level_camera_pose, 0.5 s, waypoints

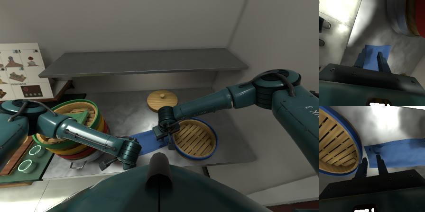R 32 529 298, 2 99 17, -91 9 -40, 27. L -154 547 221, -30 90 33, -25 -41 88, 33. Base. Head 0 46. Camera 609, 0 72 70, 100 0 0
R508632325502599517409509460027 L462637305470590533475459588033 B500500500 E500500

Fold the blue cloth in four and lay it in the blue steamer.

R508628329500599511400501492035 L464631306481594530452465580039 E501500
